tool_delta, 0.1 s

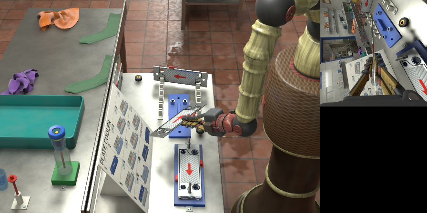R 89 1143 1259, -66 46 60, 33 89 -31, 4. Base. Camera 2160, -1 65 76, 100 1 0

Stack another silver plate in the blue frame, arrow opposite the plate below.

R475528460519461484496 B500500500
